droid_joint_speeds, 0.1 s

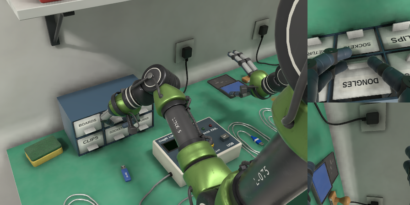R joints 0 -10 115 0 -65 0, 599 -220 147, 98 0 -18, 18 0 98, 126, tips 0 -75 146, 12 74 147, -12 74 147. L joints -11 9 97 -47 -78 -84, 636 203 94, 50 0 -87, 22 97 13, 24, tips 0 21 145, 12 -18 145, -12 -23 146. Torso joints 641. Camera 8 461 655, 69 -42 -59, -52 -85 0

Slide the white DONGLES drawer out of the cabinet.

[0.00, 0.00, 0.00, 0.00, 0.00, 0.00, 0.00, 0.000, 0.000, 0.000, 0.000, 0.000, 0.000, 0.000, 0.000, 0.000, -0.01, -0.09, 0.13, 0.00, -0.03, -0.02, 0.93, 0.000, 0.000, 0.000, 0.000, 0.000, 0.000, 0.000, 0.014, -0.004, 0.000]
